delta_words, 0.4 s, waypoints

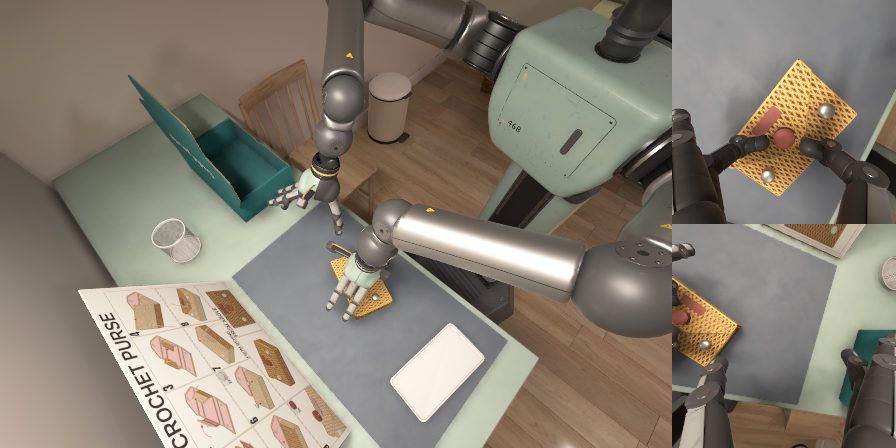R -100 645 404, -29 94 -19, -89 -20 41, 126, tips 0 -76 145, 23 102 130, 0 74 147, -23 102 130. L 10 736 276, -15 98 10, 52 -1 85, 30, tips 0 25 129, 23 -100 131, 0 -23 131, -23 -100 131. Base. Camera 801, -5 86 51, 100 6 0

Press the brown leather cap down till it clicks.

R right 0 tipaway 0t500499500i500501499m500500500r500501499 L up 2 close 14t500493500i500498498m500508500r500498498 B500500500
